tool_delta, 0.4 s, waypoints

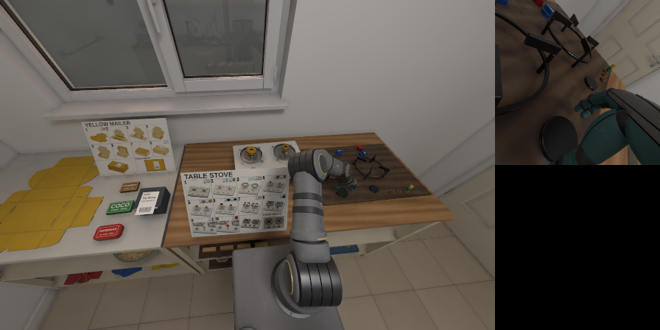R 491 713 461, 2 100 0, 99 -2 12, 74, tips 13 -4 104, 20 82 105, 5 82 105. Base. Head -6 49. Camera 755, 0 75 66, 100 0 0

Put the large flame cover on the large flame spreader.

R501500520500500499499t500500500i500500500m500500500 B501501500
